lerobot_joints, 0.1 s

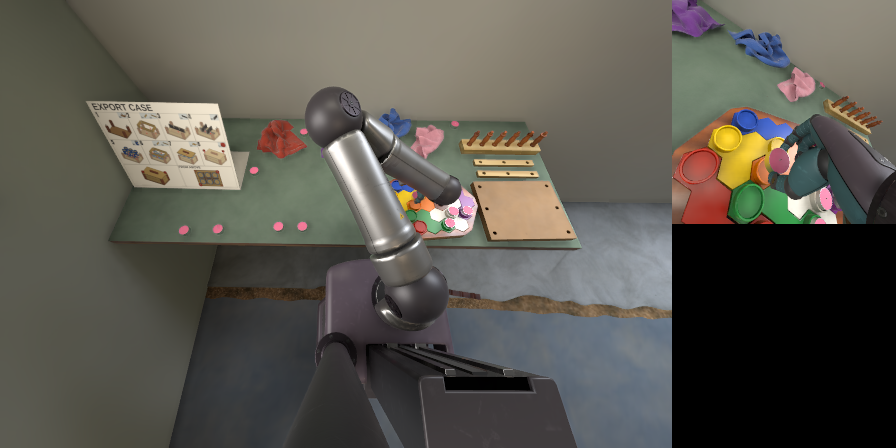R joints -31 61 -65 132 129 53 -104, 428 -141 102, 0 0 -100, 96 -29 0, 20, tips 16 22 125, 15 70 126, 6 45 67, -10 41 59, -22 41 53. Torso joints 704. Base. Camera 2 154 797, 41 0 -91, 0 -100 0
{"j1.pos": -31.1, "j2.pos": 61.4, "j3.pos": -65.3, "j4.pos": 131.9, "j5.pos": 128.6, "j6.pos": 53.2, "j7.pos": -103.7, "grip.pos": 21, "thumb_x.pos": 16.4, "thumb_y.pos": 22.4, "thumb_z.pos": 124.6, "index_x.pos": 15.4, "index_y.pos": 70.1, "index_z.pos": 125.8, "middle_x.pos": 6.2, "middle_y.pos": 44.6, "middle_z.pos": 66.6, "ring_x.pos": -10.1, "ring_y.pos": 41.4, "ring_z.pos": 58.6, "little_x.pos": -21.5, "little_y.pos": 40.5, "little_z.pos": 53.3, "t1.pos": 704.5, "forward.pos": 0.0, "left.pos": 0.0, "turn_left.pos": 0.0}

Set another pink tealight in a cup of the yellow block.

{"j1.pos": -28.0, "j2.pos": 66.0, "j3.pos": -62.0, "j4.pos": 131.0, "j5.pos": 133.9, "j6.pos": 55.3, "j7.pos": -106.2, "grip.pos": 5, "thumb_x.pos": 17.0, "thumb_y.pos": 28.5, "thumb_z.pos": 123.5, "index_x.pos": 16.1, "index_y.pos": 63.8, "index_z.pos": 124.7, "middle_x.pos": 6.2, "middle_y.pos": 44.6, "middle_z.pos": 66.6, "ring_x.pos": -10.5, "ring_y.pos": 41.0, "ring_z.pos": 59.1, "little_x.pos": -21.1, "little_y.pos": 40.5, "little_z.pos": 53.3, "t1.pos": 704.6, "forward.pos": 0.1, "left.pos": 0.0, "turn_left.pos": 0.0}
